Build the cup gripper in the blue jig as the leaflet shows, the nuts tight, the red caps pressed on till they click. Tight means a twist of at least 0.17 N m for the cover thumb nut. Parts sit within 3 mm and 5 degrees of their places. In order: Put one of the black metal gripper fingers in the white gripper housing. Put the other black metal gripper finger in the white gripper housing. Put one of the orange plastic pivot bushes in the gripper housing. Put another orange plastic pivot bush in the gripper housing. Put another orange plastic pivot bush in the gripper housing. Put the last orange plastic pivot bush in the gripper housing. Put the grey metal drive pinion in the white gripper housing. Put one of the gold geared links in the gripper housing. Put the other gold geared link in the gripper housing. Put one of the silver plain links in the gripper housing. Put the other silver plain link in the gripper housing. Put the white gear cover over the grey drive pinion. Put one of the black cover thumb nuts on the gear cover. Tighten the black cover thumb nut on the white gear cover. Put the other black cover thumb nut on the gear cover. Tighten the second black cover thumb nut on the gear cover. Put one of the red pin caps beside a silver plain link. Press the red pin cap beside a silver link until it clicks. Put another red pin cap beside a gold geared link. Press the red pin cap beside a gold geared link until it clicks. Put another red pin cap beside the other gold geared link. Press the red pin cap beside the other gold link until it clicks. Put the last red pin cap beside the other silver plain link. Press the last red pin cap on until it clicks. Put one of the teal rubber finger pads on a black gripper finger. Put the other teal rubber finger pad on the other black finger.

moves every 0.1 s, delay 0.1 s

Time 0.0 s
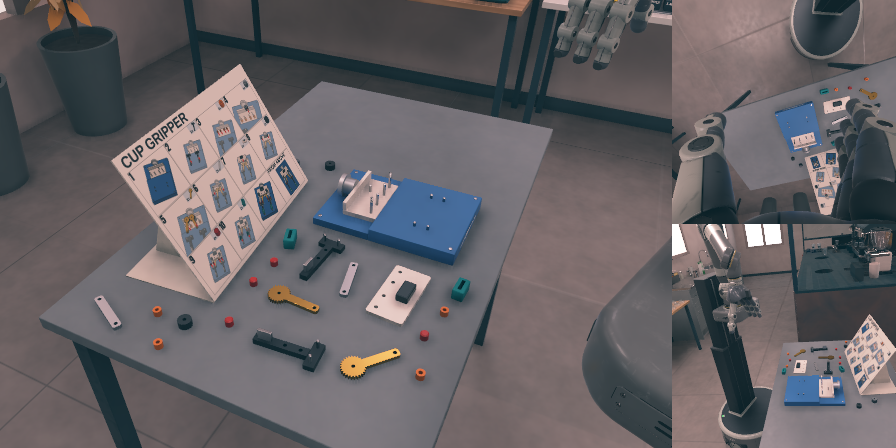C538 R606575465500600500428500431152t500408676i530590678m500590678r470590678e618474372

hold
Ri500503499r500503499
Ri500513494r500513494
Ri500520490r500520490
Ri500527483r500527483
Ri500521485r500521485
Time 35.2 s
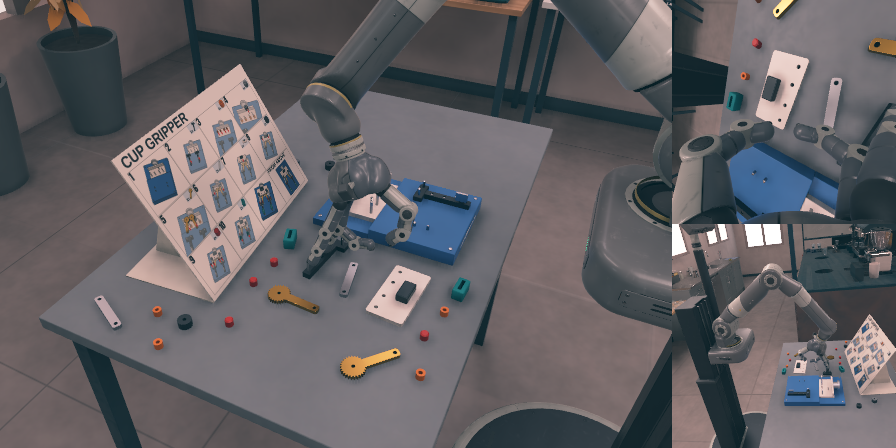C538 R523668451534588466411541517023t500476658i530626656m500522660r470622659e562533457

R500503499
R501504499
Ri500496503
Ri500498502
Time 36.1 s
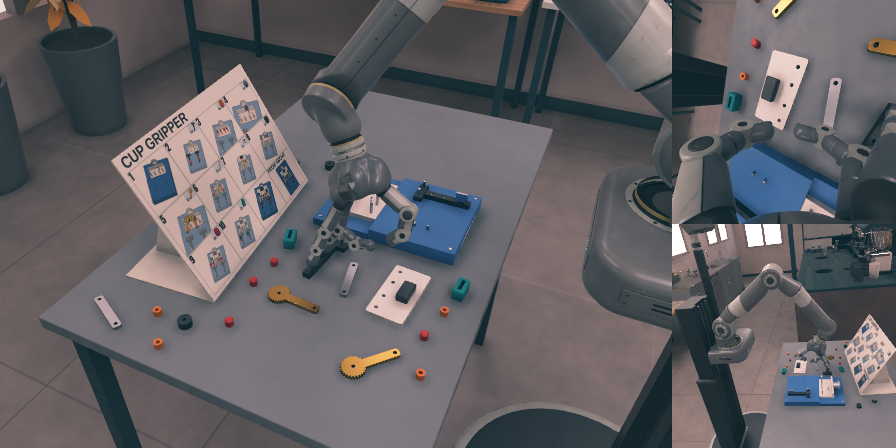C538 R523669451533588466410540518023t500476658i530626656m500522660r470622659e562533457

hold
hold
Ri500496504
Ri500495505
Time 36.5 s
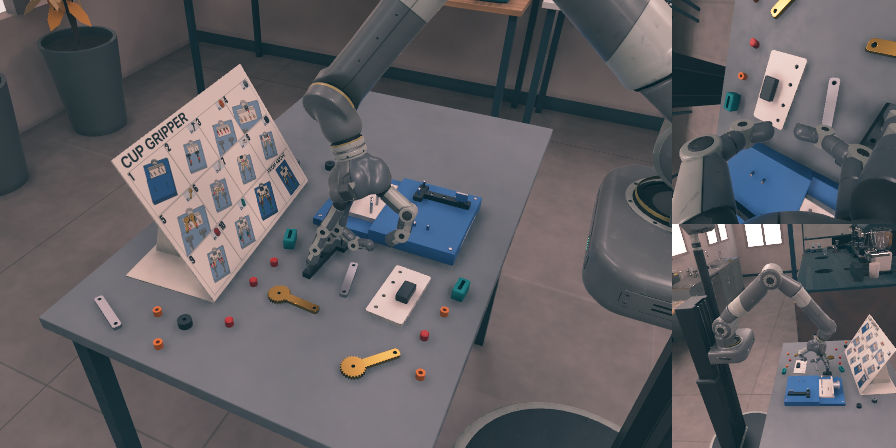C538 R523669451532589466410539518023t500476658i530625656m500522660r470622659e562533457

Ri500496504
R501505499
R501506499i500498502
Ri500497502
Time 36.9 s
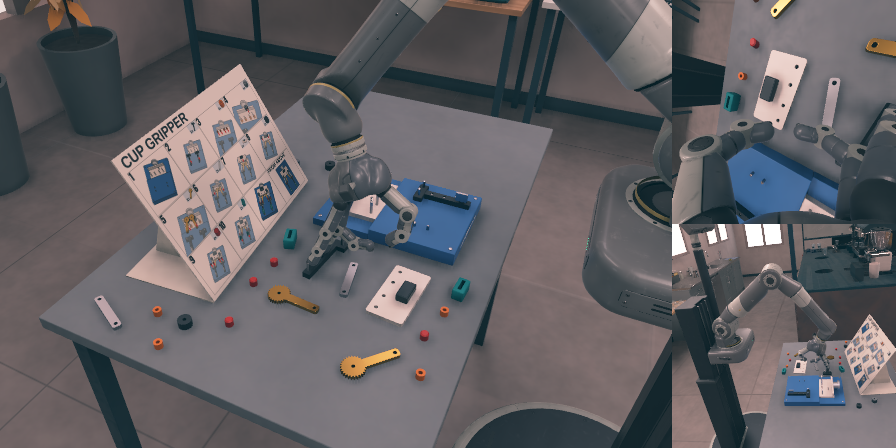C538 R523669451532589466410539518023t500476658i530625657m500522660r470622659e562533457

hold
Ri500497502
Ri500496504
Ri500494505
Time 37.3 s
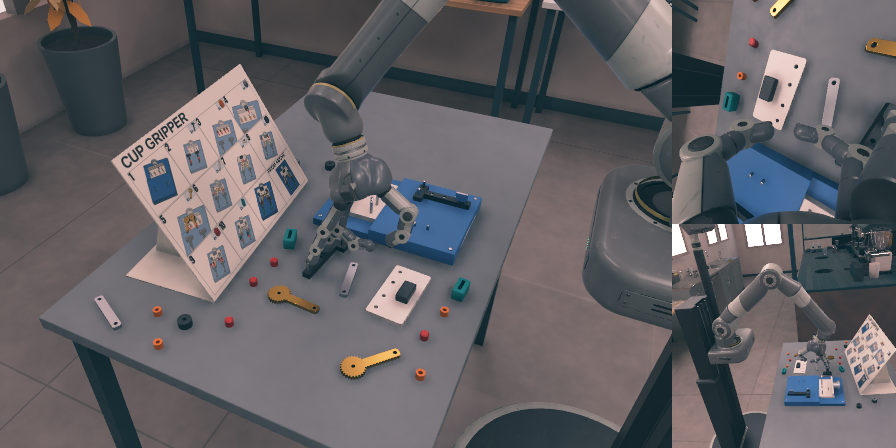C538 R523669451531589466409539518023t500476658i530625656m500522660r470622659e563533457

R503505500i500495504
R505505500i500495504
R510505501
R514504502
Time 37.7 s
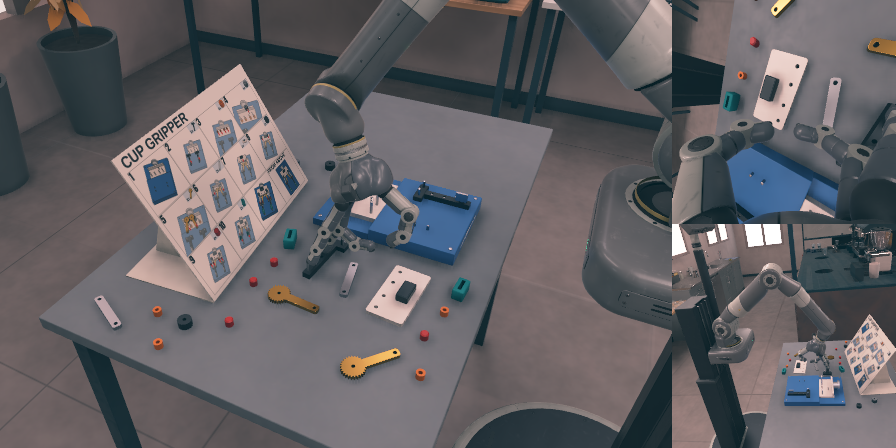C538 R524669451531589466409539517023t500476658i530627655m500522660r470622659e563533457

R516504503r500502498
R515503503r500502498
R512503502i500491508r500503497
R509504501i500491509
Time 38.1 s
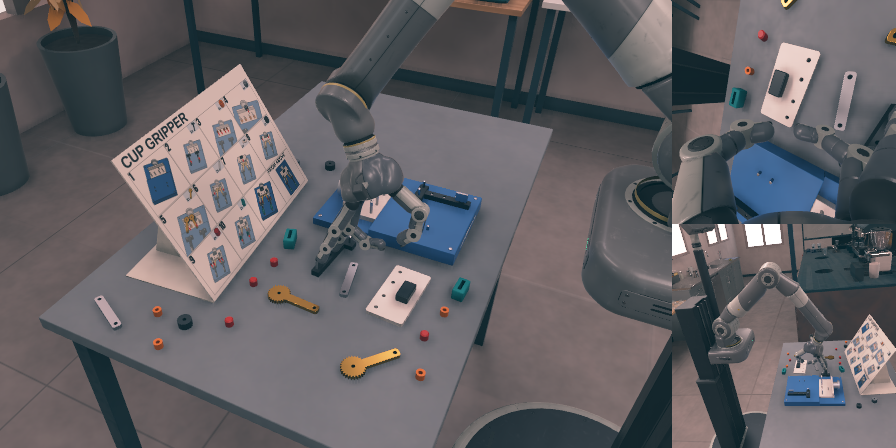C538 R529669453532589467410539517023t500476658i530628653m500522660r470623659e565531458

R506504501i500490509
R504503500i500488511r500504496
R503500500i500488511
R503496499i500487511
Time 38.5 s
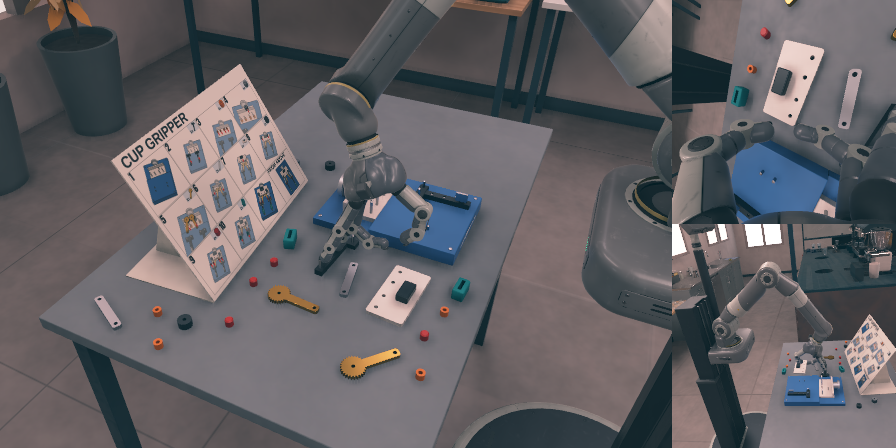C538 R530669453532589467410539517023t500476658i530628654m500522660r470623658e565530458

R503491499i500488510r500504496
R502488499i500489508r500503497
R500491499i500499501r500502498
Ri500507494
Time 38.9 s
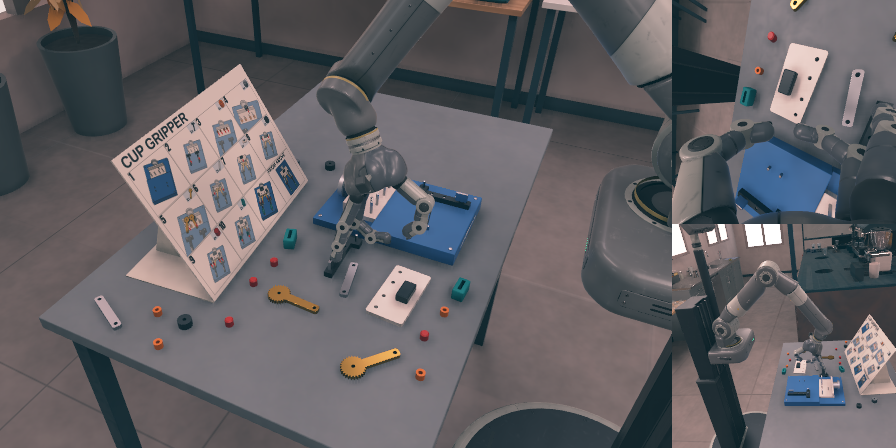C538 R531665453535587466411542518023t500476658i530614665m500522660r470624658e566529457

Ri500509493
Ri500507494
R500499501
R499496501500499500500
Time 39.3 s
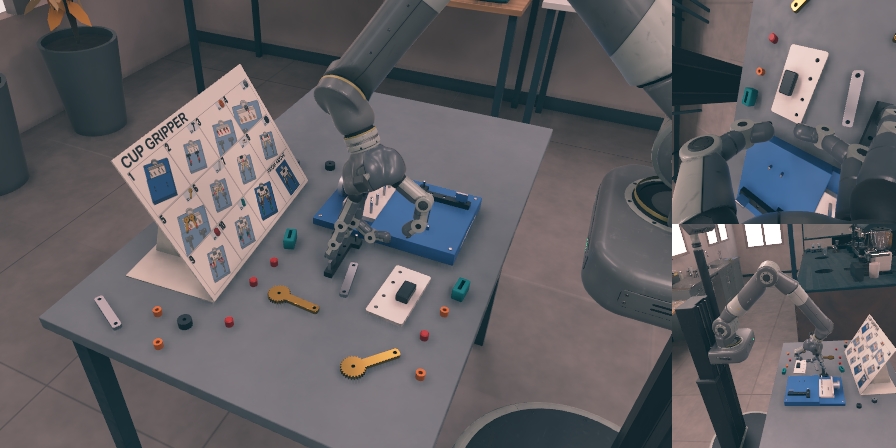C538 R530665453536587466412544518023t500476658i530624658m500522660r470623658e566529456

R498494502501497500500
R495495502501492501500
R493497502501486503500
R491499503502479504500
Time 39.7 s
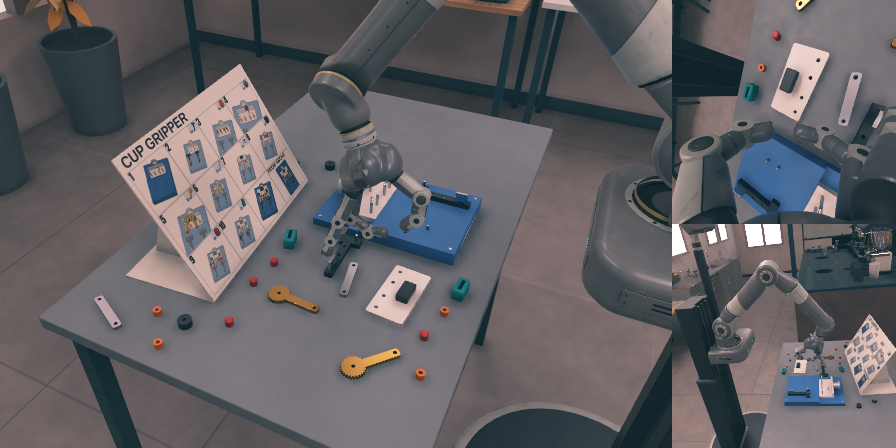C538 R529663454538588470410542510023t500476658i530625657m500522660r470623658e566529455

R490500504503473505500
R489501504503467507500
R488502504502463508500
R489502504501462508500
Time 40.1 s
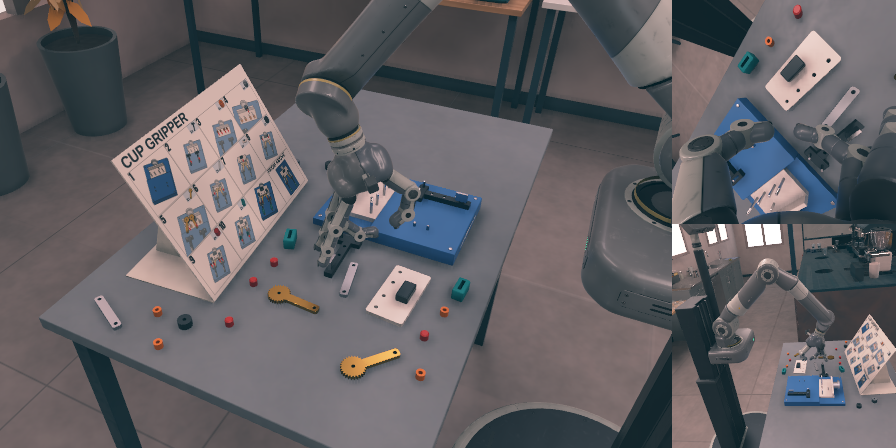C538 R524663456538592490411534470023t500476658i530625657m500522660r470623658e565528451

R490502504500462508500
R491503504499462508500
R491503505498462508500
R491503505496462508500
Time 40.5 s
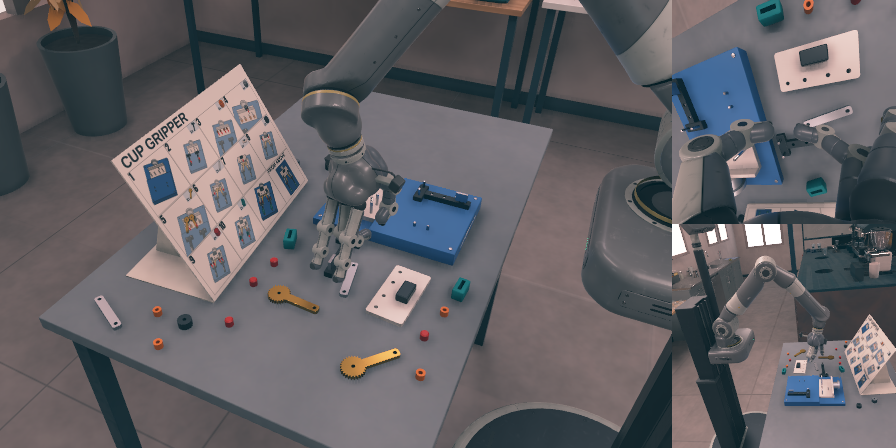C538 R519665459525596510445522420023t500476658i530625657m500522660r470623658e567524448

R491503505495462507500
R492503506494463506500
R491503506493463505500
R491504506493462504500
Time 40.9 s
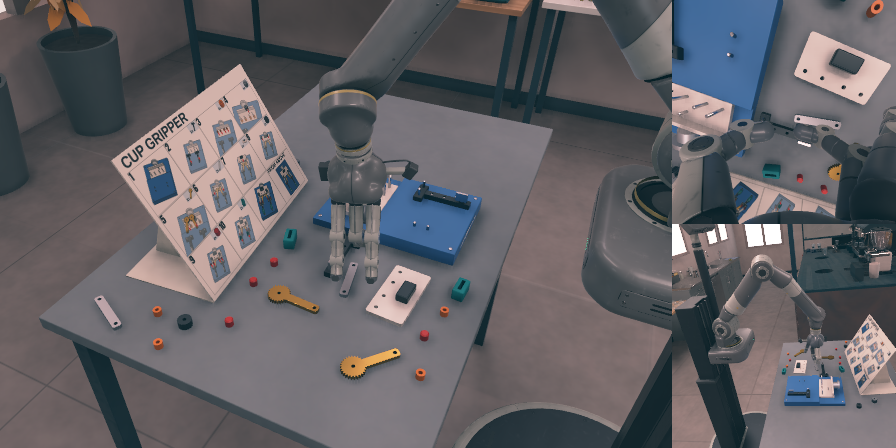C538 R515666461511599511491512401023t500476658i530625657m500522660r470623658e571523451

R490505507493462503500
R489505507492462502500
R489506507491463500500
R490506507492466499500
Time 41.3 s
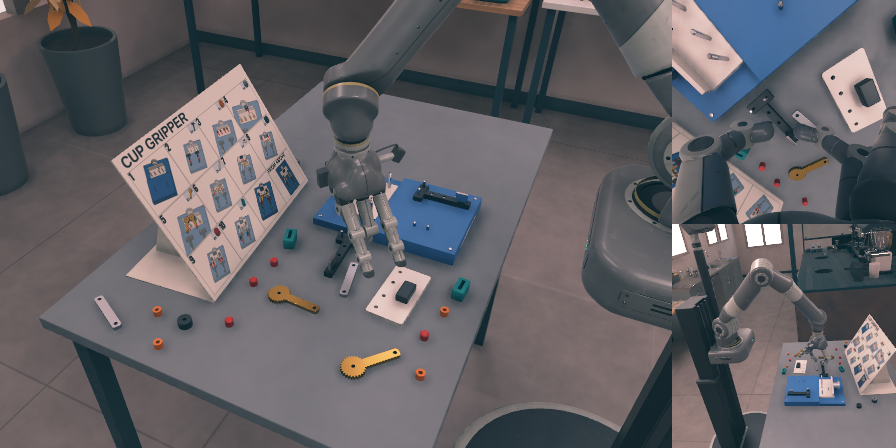C538 R510668463504600503548501412023t500476658i530625657m500522660r470623658e574525462

R490506506493470499500
R492506504495476499500
R494507503496482499500
R496508502498489499500
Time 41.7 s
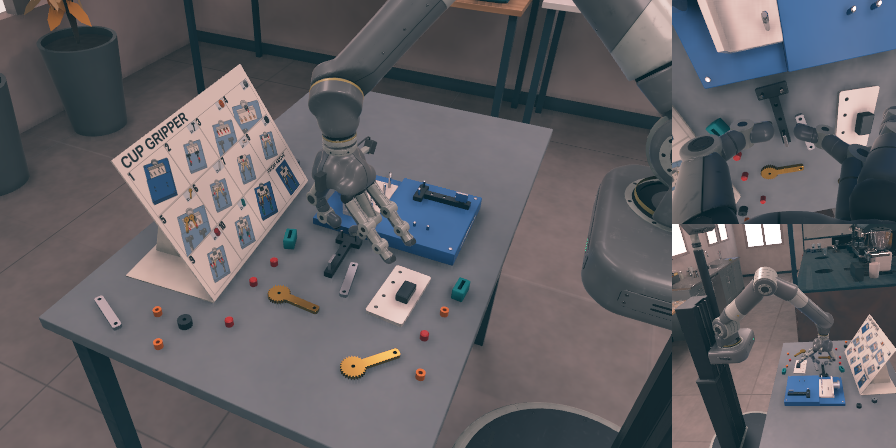C538 R506671465507600495581492442023t500476658i530625657m500522660r470623658e573535474

R497508501499495500500
hold
R500501500
hold
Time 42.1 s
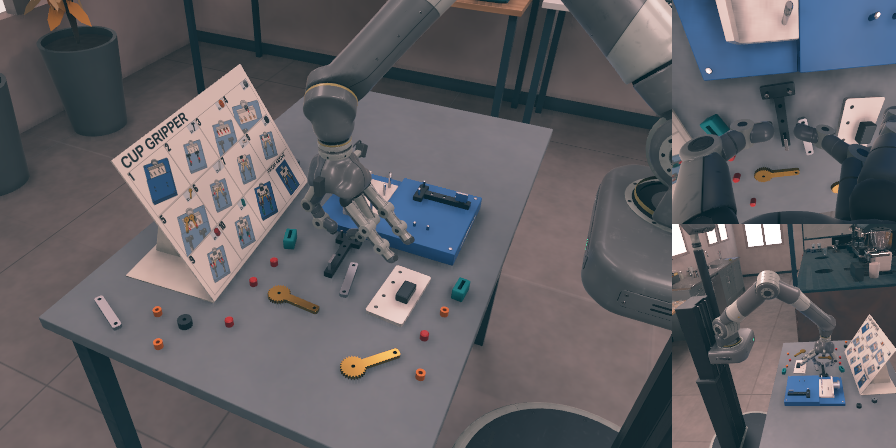C538 R505673466507600495584491446023t500476658i530625657m500522660r470623658e572537475

hold
R501505500500496500500
R501511500500492500500
R501518499500494500500e494512506
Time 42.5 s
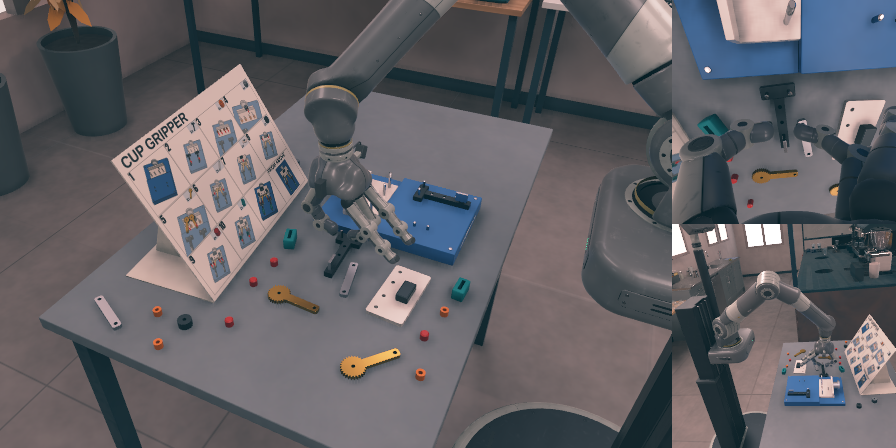C538 R506675466508600495586491450023t500476658i530625657m500522660r470623658e572537475

R500521499e492514506
R500518500e493511504
R500513500e494508502
R501509500e496505501
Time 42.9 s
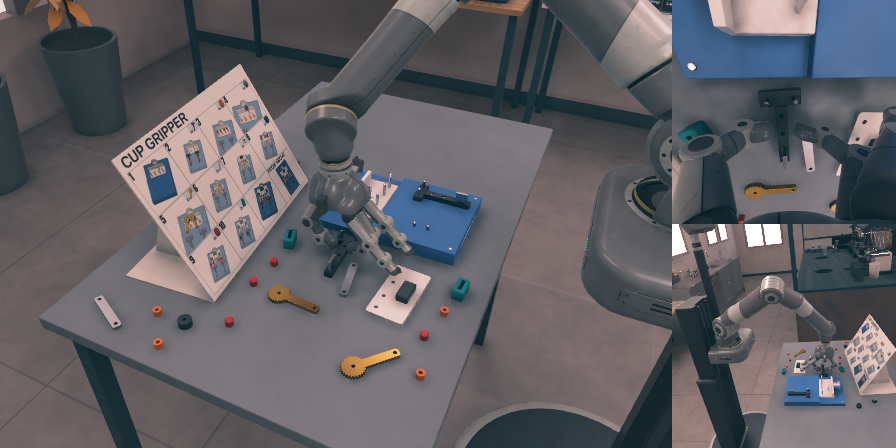C538 R506683465508600495588491453023t500476658i530625657m500522660r470623658e569543477

R501506500e498503501
Re499502500
R500500500
hold
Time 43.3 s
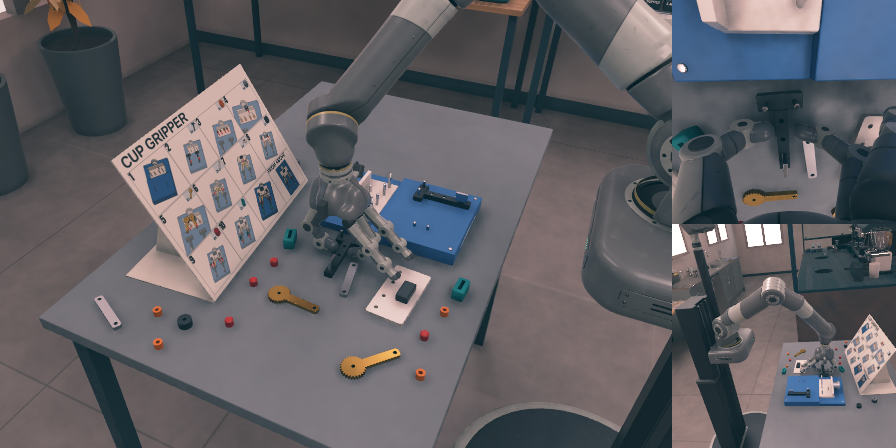C538 R506685465508600495588491453023t500476658i530625657m500522660r470623658e568544478

hold
R500501500t500504500m500496500r500502498
Rt500505500m500495500
R500501500m500495500
Rt500504500m500495500r500502498
